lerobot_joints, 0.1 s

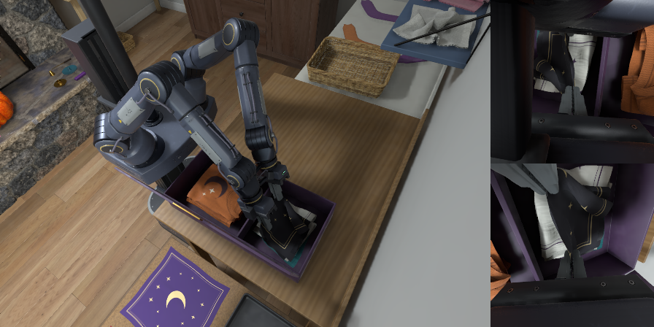R joints -36 60 -44 86 11 24 -85, 626 -157 70, 42 -14 -90, 91 0 42, 3. L joints -14 58 14 82 -56 31 -31, 604 -48 73, 41 -23 -88, -91 0 -42, 2. Torso joints 484. Base. Camera 842 -447 936, -39 43 -82, 83 55 -10
{"right_j1.pos": -36.2, "right_j2.pos": 59.6, "right_j3.pos": -44.2, "right_j4.pos": 85.8, "right_j5.pos": 11.0, "right_j6.pos": 24.2, "right_j7.pos": -85.2, "right_grip.pos": 3, "left_j1.pos": -14.3, "left_j2.pos": 58.3, "left_j3.pos": 14.3, "left_j4.pos": 81.6, "left_j5.pos": -56.1, "left_j6.pos": 30.6, "left_j7.pos": -30.9, "left_grip.pos": 2, "t1.pos": 484.4, "forward.pos": 0.0, "left.pos": 0.0, "turn_left.pos": 0.0}

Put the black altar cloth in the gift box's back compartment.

{"right_j1.pos": -36.4, "right_j2.pos": 59.7, "right_j3.pos": -44.2, "right_j4.pos": 86.1, "right_j5.pos": 11.0, "right_j6.pos": 23.9, "right_j7.pos": -85.1, "right_grip.pos": 1, "left_j1.pos": -14.3, "left_j2.pos": 58.3, "left_j3.pos": 14.0, "left_j4.pos": 82.0, "left_j5.pos": -56.3, "left_j6.pos": 30.2, "left_j7.pos": -30.6, "left_grip.pos": 2, "t1.pos": 484.4, "forward.pos": 0.0, "left.pos": 0.2, "turn_left.pos": 0.0}
